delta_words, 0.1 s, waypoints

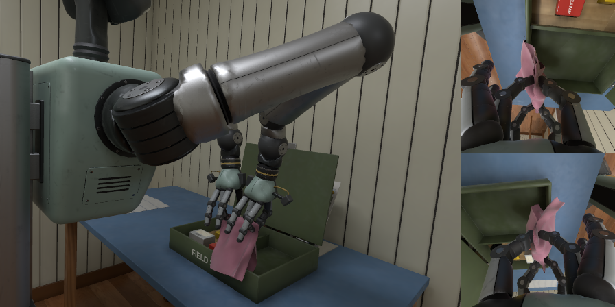R 86 284 789, -12 99 11, -72 -1 -69, 1, tips 0 -11 143, 23 78 145, 0 7 144, -23 78 145. L 26 282 850, 10 99 -13, 72 2 70, 0, tips 0 7 145, 23 -78 145, 0 -11 146, -23 -78 145. Base. Camera 1266, 1 11 99, 100 -7 0

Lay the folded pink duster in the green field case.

R right 11 down 12 away 10 tipaway 1 cw 1 close 1t500527484i500500500m500463474r500501500 L right 10 down 13 away 10 tipaway 1 cw 1 tipright 1t500469479i500500500m500544468r500500499 B500499500
